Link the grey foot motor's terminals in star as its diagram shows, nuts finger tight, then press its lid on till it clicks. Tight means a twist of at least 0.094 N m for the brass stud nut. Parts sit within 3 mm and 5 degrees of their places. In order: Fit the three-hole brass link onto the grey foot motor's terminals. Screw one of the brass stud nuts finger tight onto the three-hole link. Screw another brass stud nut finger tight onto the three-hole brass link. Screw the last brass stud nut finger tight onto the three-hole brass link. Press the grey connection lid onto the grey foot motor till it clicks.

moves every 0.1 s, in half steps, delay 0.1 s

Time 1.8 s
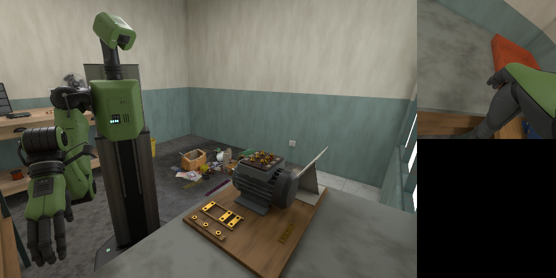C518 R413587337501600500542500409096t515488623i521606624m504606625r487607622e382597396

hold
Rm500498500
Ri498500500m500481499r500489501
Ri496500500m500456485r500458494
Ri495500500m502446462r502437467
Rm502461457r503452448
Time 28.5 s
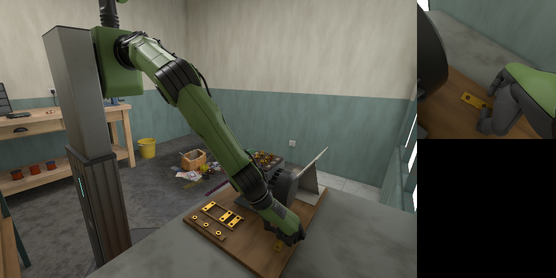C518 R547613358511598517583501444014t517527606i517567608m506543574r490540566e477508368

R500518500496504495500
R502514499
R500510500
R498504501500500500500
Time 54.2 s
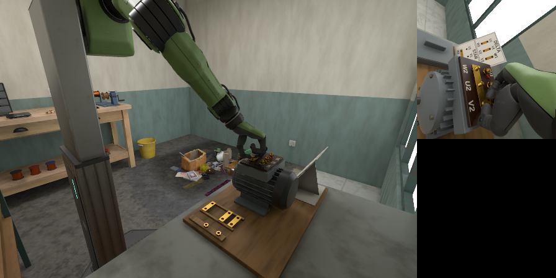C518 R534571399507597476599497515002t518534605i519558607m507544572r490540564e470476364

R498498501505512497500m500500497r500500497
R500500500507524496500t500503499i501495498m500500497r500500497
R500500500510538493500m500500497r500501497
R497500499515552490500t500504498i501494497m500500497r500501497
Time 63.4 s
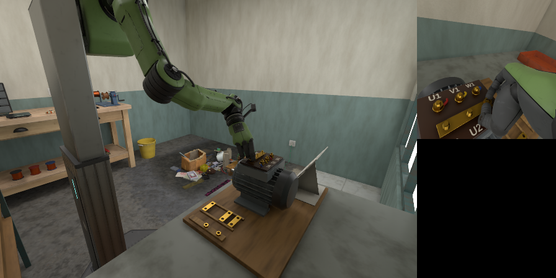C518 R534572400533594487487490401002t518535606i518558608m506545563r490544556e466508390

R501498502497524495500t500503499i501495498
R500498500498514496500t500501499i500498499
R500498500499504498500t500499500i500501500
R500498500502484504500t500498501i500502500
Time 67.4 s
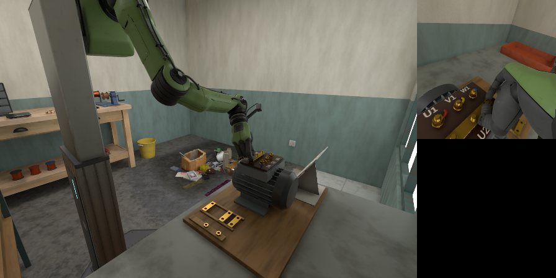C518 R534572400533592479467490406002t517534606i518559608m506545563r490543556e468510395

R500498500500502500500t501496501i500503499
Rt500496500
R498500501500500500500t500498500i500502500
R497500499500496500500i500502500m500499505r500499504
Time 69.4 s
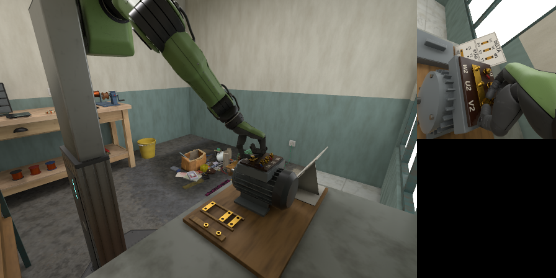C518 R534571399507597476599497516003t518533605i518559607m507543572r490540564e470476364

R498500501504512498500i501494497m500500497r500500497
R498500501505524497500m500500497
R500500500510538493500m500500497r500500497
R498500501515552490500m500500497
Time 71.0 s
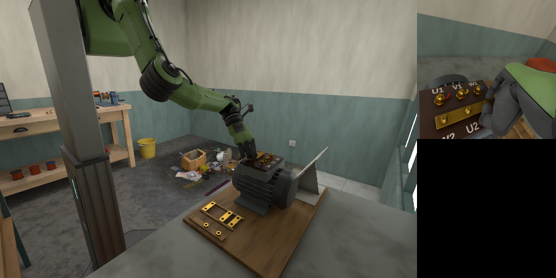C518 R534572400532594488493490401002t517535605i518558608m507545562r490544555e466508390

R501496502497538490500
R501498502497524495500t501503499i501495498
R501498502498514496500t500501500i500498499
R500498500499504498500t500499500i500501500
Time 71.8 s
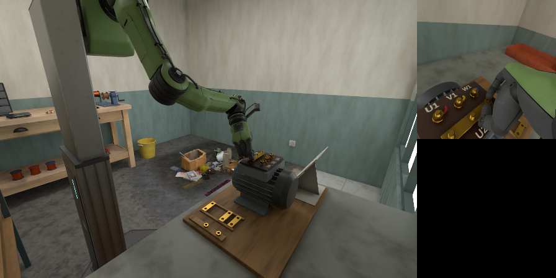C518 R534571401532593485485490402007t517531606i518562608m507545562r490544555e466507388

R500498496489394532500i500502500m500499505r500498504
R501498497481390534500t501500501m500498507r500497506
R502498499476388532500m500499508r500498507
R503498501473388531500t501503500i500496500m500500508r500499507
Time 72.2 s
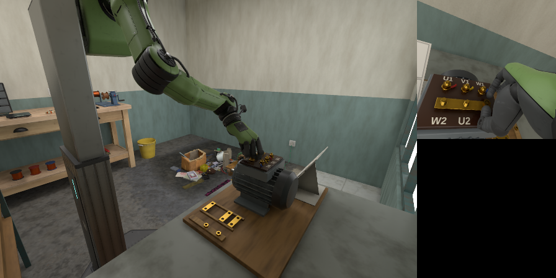C518 R534571400519598495549486414009t517530606i518564608m507544567r490541559e463498376

R503500501472392528500t500505500i500495500
R501502502472400523500i500495500
R501502502476416519500t500498500i501495500
R502504499480432514500t500498499i500499499
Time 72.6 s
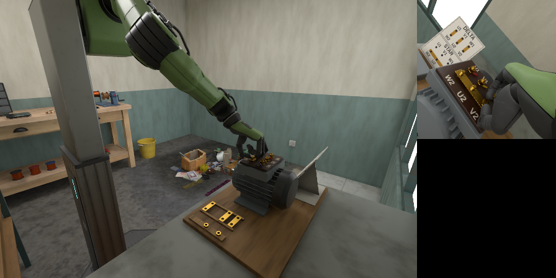C518 R533571400506599485596490475003t518533607i518560608m507543574r490540566e467483366

R500502500487450509500t500501499i500497498m500500498r500500499
R500500500492466506500t501505498i501495497m500500497r500500497
R498498501496482502500t501505498m500500497
R498500501500498500500t500503499m500500497r500500497
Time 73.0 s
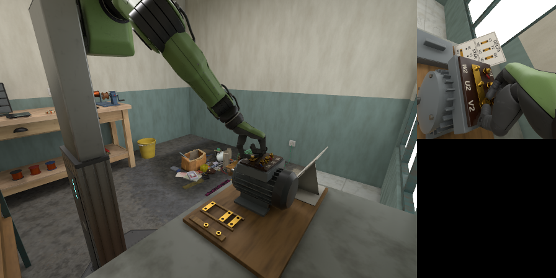C518 R534571399507597476599497516002t518534605i518558607m507544572r490540564e470475364

R498500501504512498500t500503499i501495498m500500497r500500497
R498500501507524496500t500503499i501494498m500500497r500500497
R498500501510538493500t500504499i501493497m500500497r500500497
R498500501515554490500m500500497r500501497
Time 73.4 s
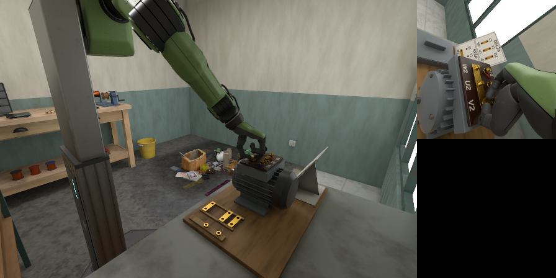C518 R534571399506597478600495507002t518534605i519558608m507544568r490540560e469478365

R498500501520568486500m500500497
R498500501523578484500i501494497m500500497r500501498
R496500502524584481500t501504498m500500497r500501498
R496500502523586479500
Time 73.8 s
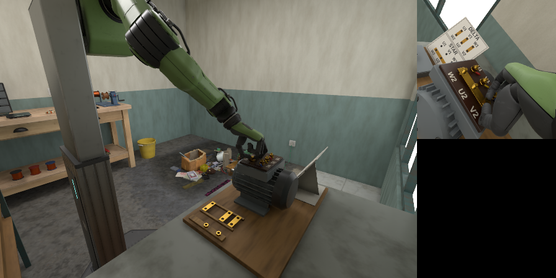C518 R533572400507599487593489466001t517535605i518558608m507544565r490542558e466485367

R498498501522586477500m500501499r500501499
R498498501520586477500
R498498501518588473500
R499498503514586475500
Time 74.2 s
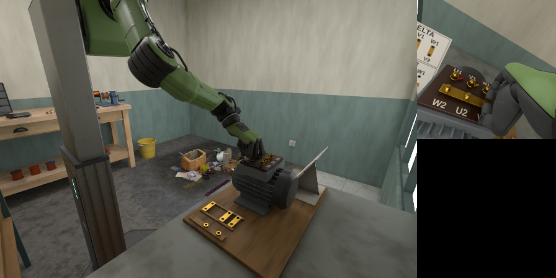C518 R533572400519598496549487414002t517535605i518558608m507545563r490543556e463499378

R499498503510582475500
R500498504506578477500
R502498504502566481500
R501496502500552487500
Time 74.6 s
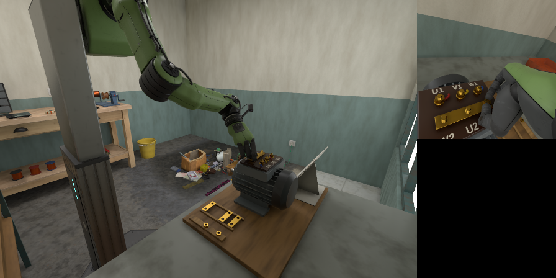C518 R534572400532594488492490401002t517534606i518558608m507545563r490543556e466508390

R501496502497538490500
R501498502497526495500t501503499i501495498
R501498502498514496500t500501499i500498499
R501498502499506498500t500499500i500501500
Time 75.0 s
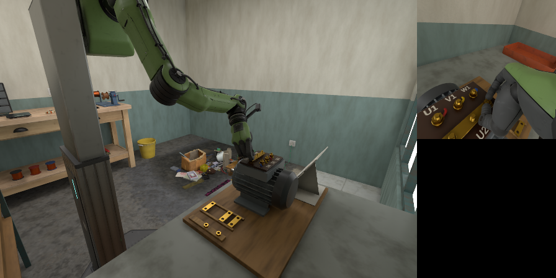C518 R534572400533592479468490406002t517534606i518558608m507545563r490543556e468510395

Rt500498500i500502499
Rt501496500i500503500
Rt500496500i499503499
Rt500498500i500503500
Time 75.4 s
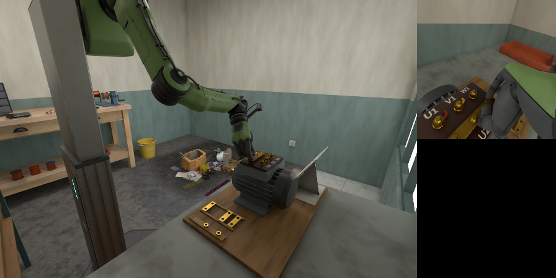C518 R534571400534592478466490406007t517531606i518561608m507545563r490543556e469510396

R497500499500498500500m500499505r500498504
R497500499500482504500m500498507r500497506
R499498498503460510500m500499507r500498507
R500498496500432518500m499500506r500500506
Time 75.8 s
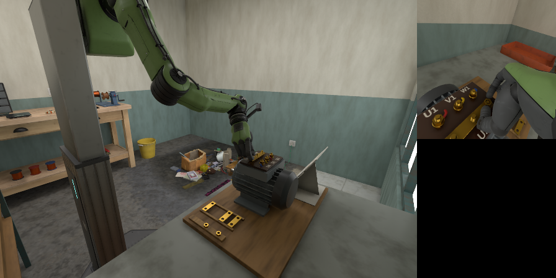C518 R534571401534592480471490405009t517530606i518563608m507543568r490541560e468509394

R500498496496408527500i499501500r500500504
R500498496489394532500
R502498499483388533500m500500501
R503498501476388532500
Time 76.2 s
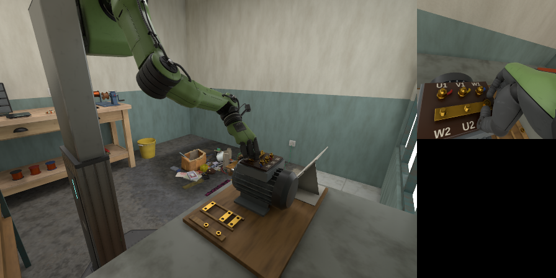C518 R533571400522597495540487409009t517530606i518564608m506543573r490540566e463498376

R503500501473388531500t500504501i500496500
R503500501472392528500i501495500
R501502502472400523500t501504500i501495500
R501502502476416519500t500498500i500495500
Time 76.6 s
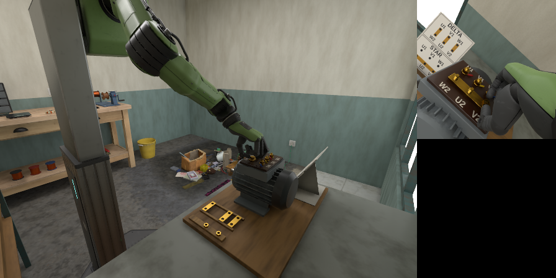C518 R534571400507599487594489467004t517533607i518561608m506543574r490540566e467483366

R500502500480432514500i500495500
R500502500487450509500t500500499i500498499
R500502500490464507500t500504498i501496497m500501498r500501498
Rt500506497i501494496m500500497r500500497
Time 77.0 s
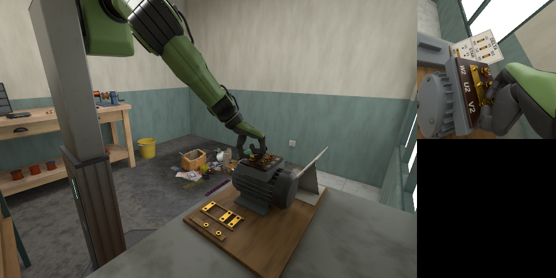C518 R534571400507597477599496512004t518532606i518559608m506543574r490540566e470476364

R498498501500500500500t501503498i501496497m500500497r500500497
R498498501504514498500t501503499i501495498m500500497r500500497
R498498501507524496500i501495497m500500497r500500497
R498498501512538492500t500504499i501493497m500500497r500500497
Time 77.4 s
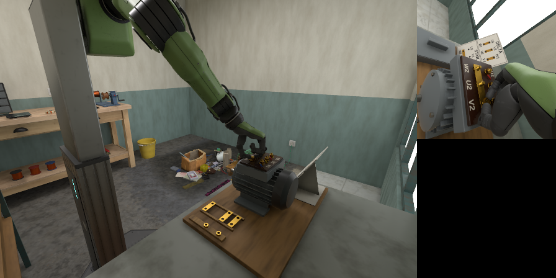C518 R534571399506597477599496512002t518534605i518559608m506543569r490541561e469477364

R498500501515552490500m500500497r500501497
R498500501520566486500m500500497r500501497
R496500502523578484500t500505498m500500497
R496500502524584481500r500501498
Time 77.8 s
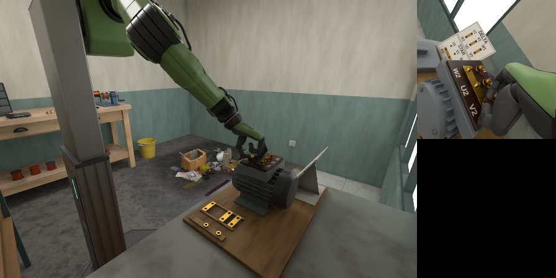C518 R533572400506599486596490473001t518534605i518558608m506543565r490541558e466486367

R496498502523586479500m500501498
R498498501522586477500t501504499r500501499
R498498501520586477500
R498498501516586474500
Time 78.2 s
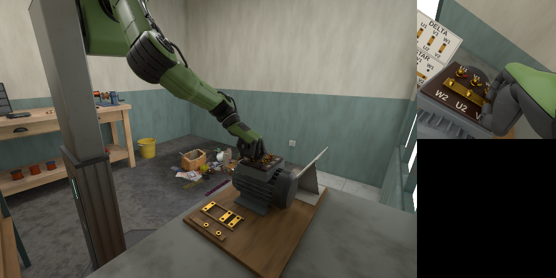C518 R533572400514599495568487428001t517535605i518558608m506544563r490542556e463494373

R499498503514586475500
R499498503510584475500
R499498503506578477500
R499496503502566481500
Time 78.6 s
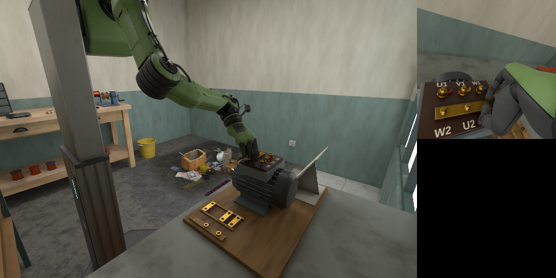C518 R533572401528596493513489401002t518534606i518558608m506544563r490543556e464504384

R501496502499552485500
R501496502497538490500
R501498502497524495500t501504498i501495497
R501498502499514498500t500501499i500498499
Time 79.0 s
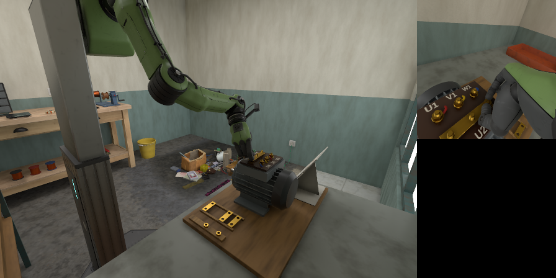C518 R534572400533592480471490405002t517534606i518558608m506544563r490543556e468509395

R501498502499504498500t500499500i500501500
R500498500502484504500t500498500i500502500
R499498498502460508500t501496502i500503500
R500498496500432518500t500496500i499503499
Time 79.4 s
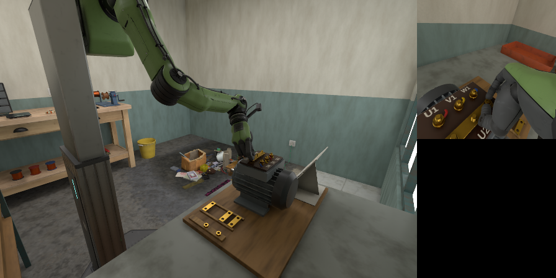C518 R534571401533592482475490404005t517533606i518560609m506544563r490543556e467508392

R500498496496410527500i499504500m500500501
R500498496488394533500t500499499m500499505r500498505
R499498498481388534500i500501500m500498507r500497506
R502498499476388532500m500499507r500498506
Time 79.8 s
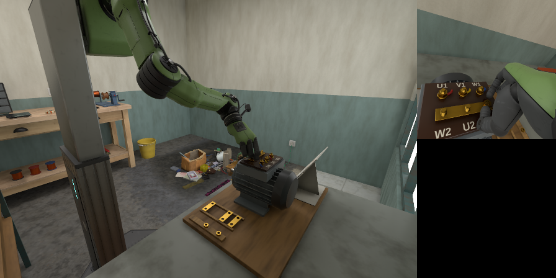C518 R534571400522597495540487409010t517529606i517565608m506544566r490541559e463498376

R503500501473388531500t500504500i501495499m500500507r500500506
R503500501472392528500t500505500i501494499m500501504
R501502502472400523500
R501502502476414519500t500500501i500495500
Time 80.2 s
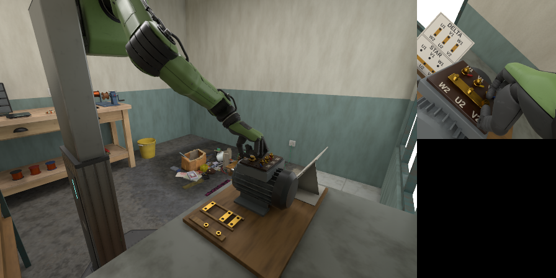C518 R533571400507599486594489467004t518532606i518560608m506543574r490540566e467483366

R500504500480432514500t500497500i500498500
R500502500487450509500t500500499
R500502500492466506500t501503498i501496498m500500497r500500497
R500500500496484502500t500506498i501494497
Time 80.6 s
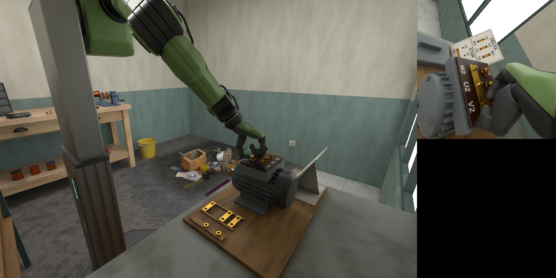C518 R534571400507597477599496512004t518532606i518559608m506543574r490540566e470476364

R498500501500498500500t500504498m500500497r500500497
R498500501504512498500t500505498i501493497m500500497r500500497
R498500501507524496500m500500497r500500497
R498500501510538493500m500500497r500500497
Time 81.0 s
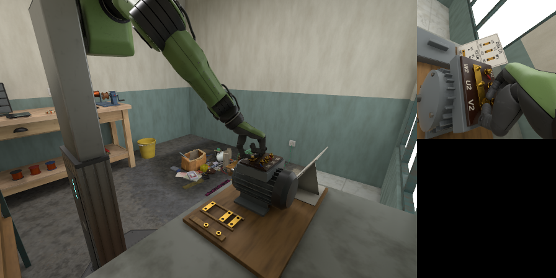C518 R534571399506597477599496512002t517534605i518559608m506544569r490541561e470477364

R498500501515554490500m500500497r500500497
R498502501520568487500m500500497
R498502501523578484500m500500497r500501498
R498500501524584481500
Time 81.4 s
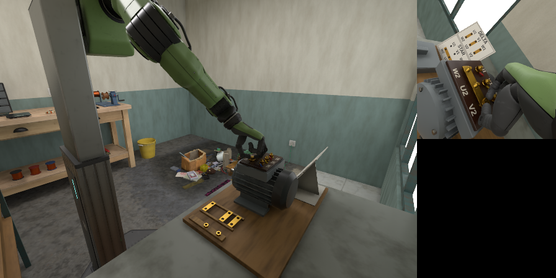C518 R533572400506599486596490473002t517534605i518559608m506544565r490541558e466485367

R498500501523586479500m500501498r500501499
R499500503522588477500
R499498503521588476500m500501499r499501499
R499498503518588473500
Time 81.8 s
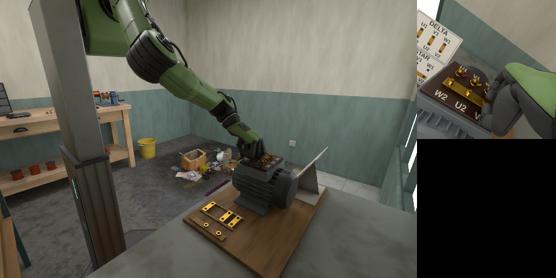C518 R533572400514599495569487428002t517534605i518558608m506544563r490542557e463494372

R500498504515588472500
R500498504511586474500
R500498504506580477500
R501498506502568481500
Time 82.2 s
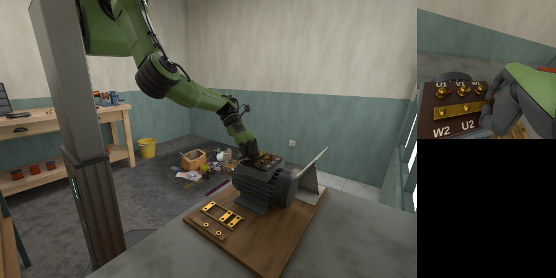C518 R533572400528596493514489402003t517534606i518558608m506545563r489543556e464504383

R503498505499556485500
R503498505499540489500
R502498504499528494500t502504498i501495498
R502498504500516496500t501501499i500498499
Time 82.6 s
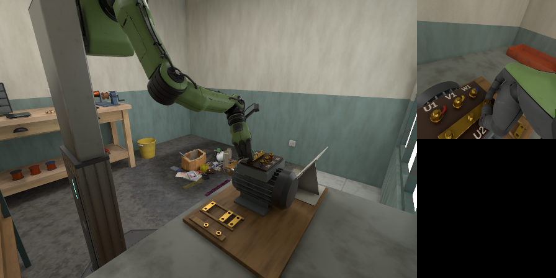C518 R533572400533593482474490404003t516534607i518558608m506545563r489543556e467509393

R504498503499510498500t500499500i500501500
R504498503499506498500t500498500i500502500
Rt500496501i499503500
Rt500495502i499504500
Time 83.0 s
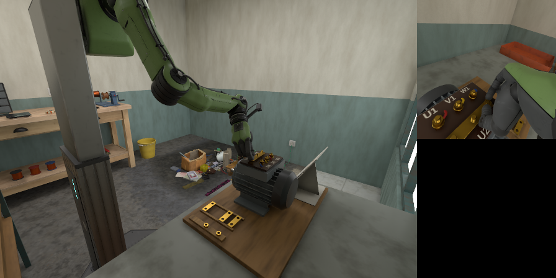C518 R534571400533592478466490406005t516532607i518560608m506545563r489543556e469510396

R498500501t500498500
hold
Rt500500499
R500500500501490502500t501500499i500501499m500499505r500499504
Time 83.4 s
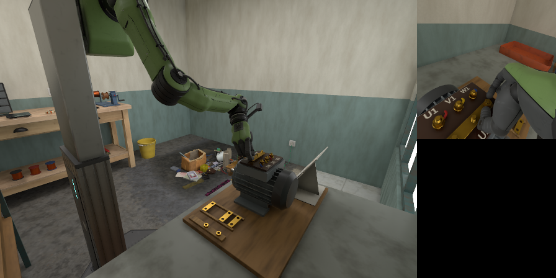C518 R534571401533592478466490406010t516529607i518563608m506545563r489543556e469510396

R497500499501472506500m500498507r501498506
R498498496502446513500m500498507r501498507
R500498496498418523500m500500506r500499505
R500498496493400530500r500500503
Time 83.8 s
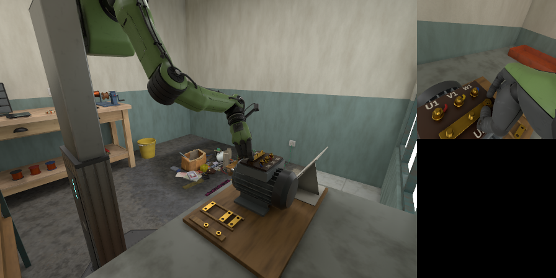C518 R534571401532594488492490401009t517529606i518564607m506543570r490540563e465506386

R501498497485390532500m500501503r500500502
R502498499479388533500
R503498501474388533500
R503500501472390530500t501505500i501495500
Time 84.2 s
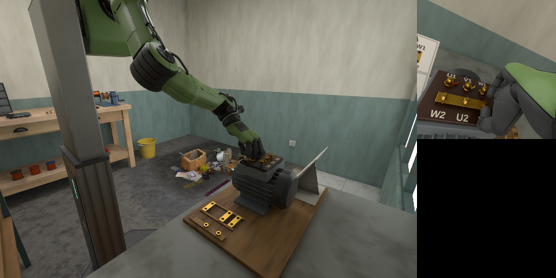C518 R533571400514599494566486426010t517529606i518565607m506544574r490540566e464492371

R503500501472394525500
R501502502474406520500i500495500
R501502502477422516500t500499500i500495500
R501502502483442511500t499497500
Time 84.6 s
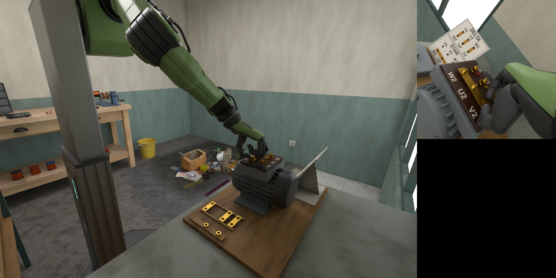C518 R533571400506598482599492490003t518533606i518560608m506544574r490540566e468480365

R501502502488458508500t500499499i501499499
R498502501494474505500t500503498i500497497m500500498r500500498
R498500501498492501500t501506498i501495497m500500497r500500497
R500498500502506499500m500500497r500500497
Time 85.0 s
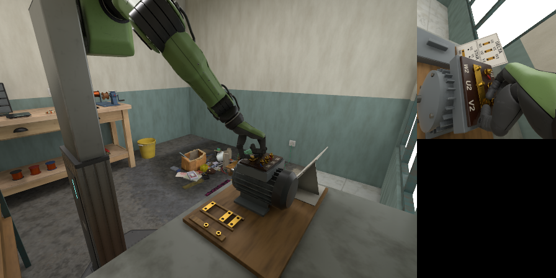C518 R534571400507597476598497517003t518533605i518559607m506544573r490540564e470476364

R498498501505518497500i501493498m500500497r500500497
R498500501509530495500t500505498m500500497r500500497
R497502499512546492500i501493497m500500497r500500497
R497502499517560489500m500500497r500501497
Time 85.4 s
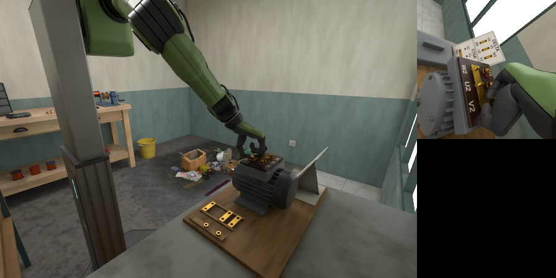C518 R534571400506597478600495506002t518534606i518559608m507544569r490540561e469478365

R497502499521572485500m500500497r500501497
R497502499525580483500m500500497
R498502501524586481500t501504499m500500497r500501498
R498502501522586477500
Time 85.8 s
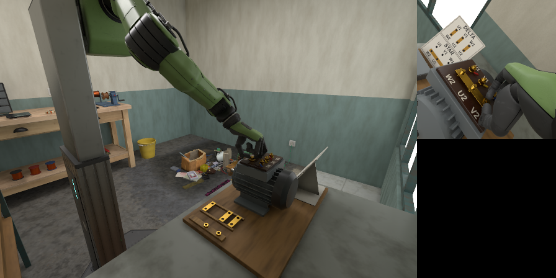C518 R533572400508599489591489459002t517534605i518559608m507544565r490541557e465487368

R498500501521586476500
R499500503519588475500m500501499r500501499
R499500503516588474500
R500498504513584473500
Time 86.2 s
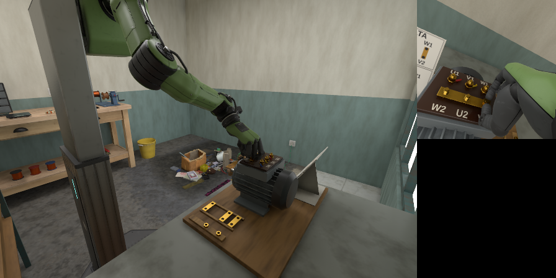C518 R533572400521598496542487410003t517534606i518558608m507544563r490543556e463501379

R500498504510582475500
R500498504505574479500
R502498504501562484500
R502498504499548489500
